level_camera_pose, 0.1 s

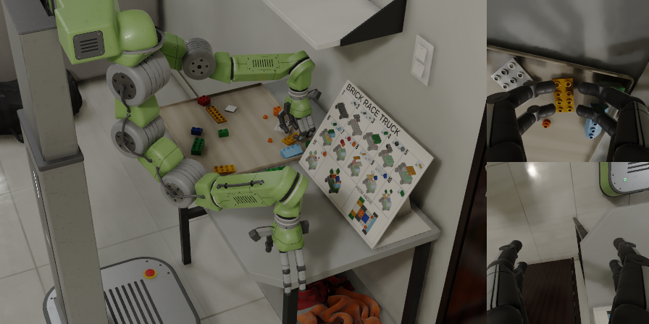R 101 1338 1328, 0 100 0, -28 0 96, 126, tips 18 -74 147, 18 74 147, -18 74 147, -18 -74 147. L 167 1414 1988, 0 100 0, 57 0 -82, 27, tips 18 20 130, 18 -23 132, -18 -24 132, -18 20 131. Base. Camera 1439, 0 61 79, 100 0 0
R525835582500600500472500596126t500500500i500500500m500500500r500500500 L542854747500600500557500418027t500500500i500500500m500500500r500500500 B500500500

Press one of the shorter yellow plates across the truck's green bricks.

L542849747500600500557500418024i500502499m500503499
